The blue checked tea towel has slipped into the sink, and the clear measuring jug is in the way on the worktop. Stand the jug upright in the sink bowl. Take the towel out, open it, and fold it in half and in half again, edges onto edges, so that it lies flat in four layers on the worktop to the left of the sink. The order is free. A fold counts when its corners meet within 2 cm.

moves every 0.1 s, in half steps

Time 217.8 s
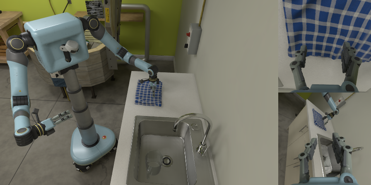C543 R401703416558525578560423480040e325702437 L527771542506600501497499600084e460707590

L516490573
L516496573500500500497
L509506560
L502514541
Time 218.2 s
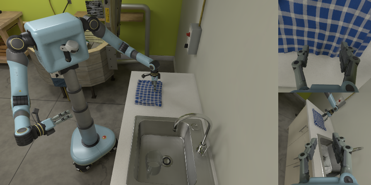C543 R401703416558525578560423480040e325702437 L530770557506600501497500600076e462702602

L499512520
L499504506
hold
hold
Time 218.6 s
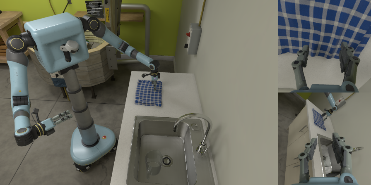C543 R401703416558525578560423480040e325702437 L530772559506600501497499600076e461701603

L524512499500508500500
L545526498500514500500
L539532498500510500500
L520530499
